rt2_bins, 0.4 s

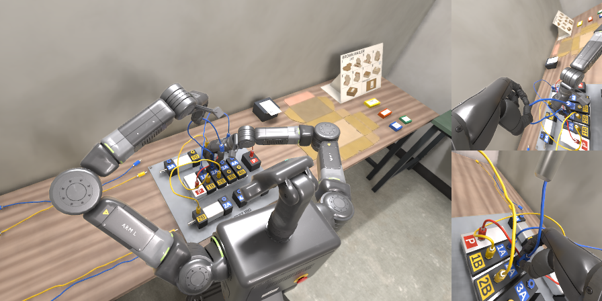R 493 -26 911, -6 16 -99, 72 69 7, 6, tips 14 33 124, 24 52 125, 5 57 125, -10 43 56, -22 41 51. L 445 56 1243, 14 -12 -98, -76 62 -19, 0, tips 18 -39 107, 20 -52 109, 7 -45 63, -10 -43 56, -22 -42 51. Base. Camera -171 291 1863, 56 -32 -76, -39 -92 10

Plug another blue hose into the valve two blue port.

0 128 128 123 128 128 128 255 128 128 128 128 128 128 128 128 128 128 128 128 128 128 128 128 128 128 128 128 128 255 128 128 128 128 128 128 128 128 128 128 128 128 128 128 128 128 128 128
